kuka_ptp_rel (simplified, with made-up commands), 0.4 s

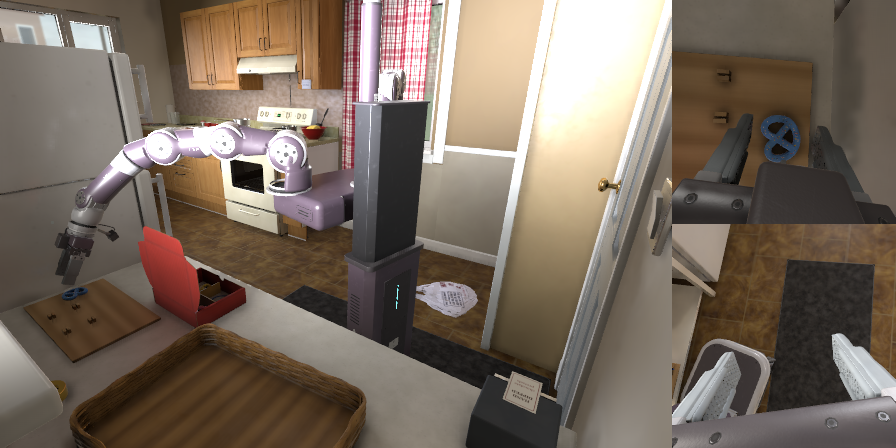R joints 61 10 60 111 90 32 -1, 263 -313 128, 46 26 -85, 50 -87 0, 94. L joints 52 80 2 48 -37 34 71, 385 731 74, -4 47 -88, 100 9 0, 62. Torso joints 763. Base. Camera -769 758 566, 69 -63 -36, -67 -74 1

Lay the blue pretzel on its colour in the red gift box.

R: PTP_REL {A1 0.02, A2 0.05, A3 0.01, A4 -0.05, A5 -0.01, A6 0.01, A7 -0.02}
L: PTP_REL {A1 0.32, A2 9.88, A3 -2.86, A4 -9.01, A5 2.07, A6 1.19, A7 -3.40}
